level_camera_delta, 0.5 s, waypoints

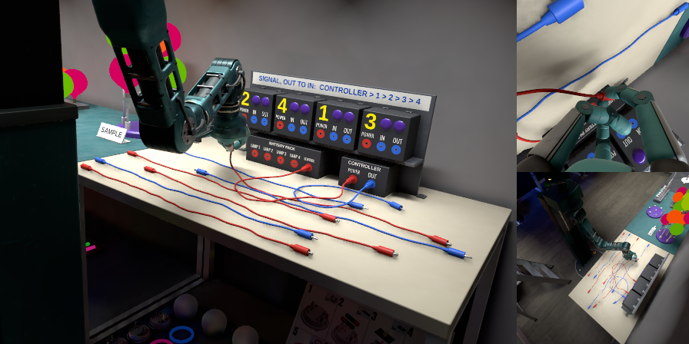R -49 303 1186, 8 69 72, -2 -72 69, 21, tips 0 30 107, 11 7 150, -11 7 150. Base. Camera 367, 2 29 96, 100 -8 0

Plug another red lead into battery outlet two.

R551508513497566515501t500500500i477487483m523487483 B500500500
